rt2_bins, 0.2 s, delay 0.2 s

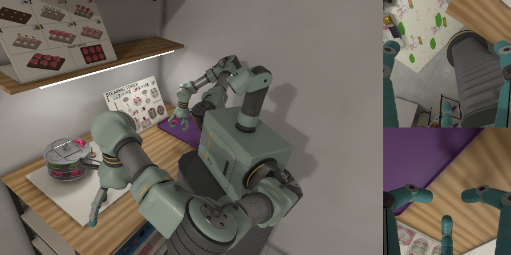R -29 -566 926, 1 0 -100, 73 68 0, 46, tips 0 -31 132, 27 16 133, -26 15 132. L 449 49 1176, 0 0 -100, 0 -100 0, 142, tips 0 82 147, 71 -41 147, -71 -41 147. Base. Camera 522 495 1721, -43 -72 -55, -89 43 13

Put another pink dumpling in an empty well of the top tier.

0 85 122 118 128 128 75 173 128 128 128 128 128 128 128 128 128 128 128 128 128 128 128 0 128 128 128 128 128 128 128 128 128 128 128 128
